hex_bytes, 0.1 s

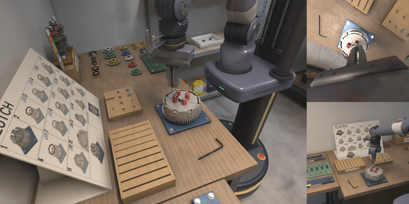R 38 316 485, -1 100 0, -89 -1 45, 9. Base. Camera 1344, -5 63 78, 100 8 0

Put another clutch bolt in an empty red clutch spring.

804777840800800800FFF800800800
